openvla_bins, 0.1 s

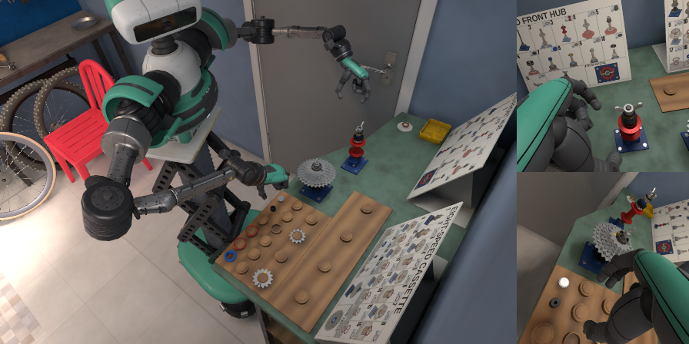R 44 55 1080, 12 65 75, 74 -57 37, 53, tips 15 13 124, 24 81 126, 6 81 126, -10 40 66, -22 39 60. L 319 -249 1184, -10 90 43, -88 -28 38, 40, tips 15 -9 117, 15 -85 118, 6 -43 75, -9 -40 66, -21 -39 60. Base. Camera 995, -10 -66 -74

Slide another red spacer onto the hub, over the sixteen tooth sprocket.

120 136 128 127 118 118 143 128 128 128 128 128 128 128 128 128 128 128 128 128 128 128 128 128 128 128 128 128 107 128 128 128 128 128 128 128 128 128 128 128 128 128 128 128 128 128 128
